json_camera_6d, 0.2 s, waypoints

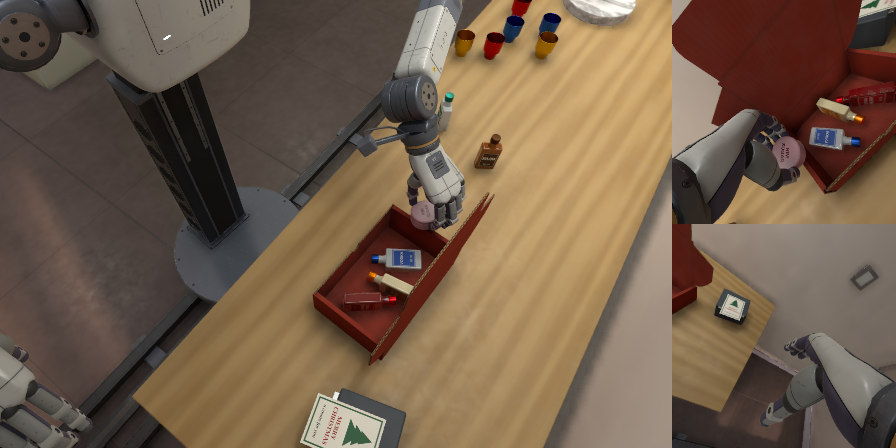R -317 183 483, 0 51 86, 76 56 -33, 96, tips 15 -12 123, 21 106 124, 4 106 125, -13 107 122, -28 104 102. L 168 -23 835, 0 51 86, -59 -70 41, 46, tips 15 -16 124, 21 -76 125, 4 -77 125, -12 -69 122, -28 -71 109. Base. Camera 823, 0 -51 -86
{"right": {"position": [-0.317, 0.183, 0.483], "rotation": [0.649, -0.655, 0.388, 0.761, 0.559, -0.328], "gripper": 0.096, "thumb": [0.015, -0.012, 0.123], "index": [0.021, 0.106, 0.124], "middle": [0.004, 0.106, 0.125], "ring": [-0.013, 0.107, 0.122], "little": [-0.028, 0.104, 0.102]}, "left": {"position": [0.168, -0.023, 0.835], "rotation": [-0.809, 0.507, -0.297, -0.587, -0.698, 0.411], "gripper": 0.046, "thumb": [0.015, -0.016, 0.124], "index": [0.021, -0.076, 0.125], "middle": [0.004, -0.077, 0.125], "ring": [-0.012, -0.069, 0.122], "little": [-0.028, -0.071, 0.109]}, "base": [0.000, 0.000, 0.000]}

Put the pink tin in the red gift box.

{"right": {"position": [-0.317, 0.183, 0.483], "rotation": [0.648, -0.656, 0.387, 0.761, 0.559, -0.328], "gripper": 0.096, "thumb": [0.015, -0.012, 0.123], "index": [0.021, 0.106, 0.124], "middle": [0.004, 0.106, 0.125], "ring": [-0.013, 0.107, 0.122], "little": [-0.028, 0.104, 0.102]}, "left": {"position": [0.139, 0.010, 0.814], "rotation": [-0.839, 0.470, -0.274, -0.544, -0.723, 0.426], "gripper": 0.031, "thumb": [0.018, -0.047, 0.116], "index": [0.020, -0.055, 0.120], "middle": [0.004, -0.066, 0.122], "ring": [-0.012, -0.069, 0.122], "little": [-0.028, -0.071, 0.109]}, "base": [0.000, 0.000, 0.000]}
